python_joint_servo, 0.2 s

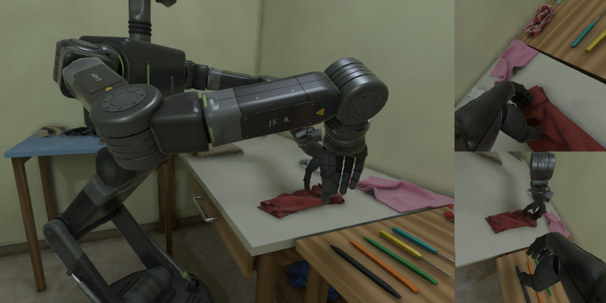R joints 73 31 -56 64 96 -83 -58, 573 -160 938, 0 0 -100, 8 100 0, 37, tips 15 21 124, 21 73 125, 4 73 125, -12 73 122, -28 75 109. L joints 86 24 -100 88 51 -80 100, 558 111 842, -8 -4 -100, -88 -47 9, 57, tips 15 -11 124, 21 -83 125, 4 -83 125, -12 -84 121, -27 -82 111. Torso joints 281. Base. Camera 553 -667 1139, -34 90 -26, 93 36 4
right.servo_j([1.282, 0.536, -0.974, 1.122, 1.668, -1.457, -1.015])
right.gripper.move(0.037)
right.move_thumb(0.015, 0.021, 0.124)
right.move_index(0.021, 0.073, 0.125)
right.move_middle(0.004, 0.073, 0.125)
right.move_ring(-0.012, 0.073, 0.122)
right.move_little(-0.028, 0.075, 0.109)
left.servo_j([1.493, 0.427, -1.743, 1.531, 0.893, -1.403, 1.740])
left.gripper.move(0.057)
left.move_thumb(0.015, -0.011, 0.124)
left.move_index(0.021, -0.083, 0.125)
left.move_middle(0.004, -0.083, 0.125)
left.move_ring(-0.012, -0.084, 0.121)
left.move_little(-0.027, -0.082, 0.111)
torso.move(0.281)
base.move(0.000, 0.000, 0.000)

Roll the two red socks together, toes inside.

right.move_middle(0.004, 0.072, 0.125)
right.move_ring(-0.012, 0.072, 0.121)
right.move_little(-0.027, 0.076, 0.109)
left.servo_j([1.487, 0.427, -1.721, 1.534, 0.945, -1.418, 1.729])
left.move_ring(-0.013, -0.083, 0.122)
left.move_little(-0.028, -0.085, 0.109)
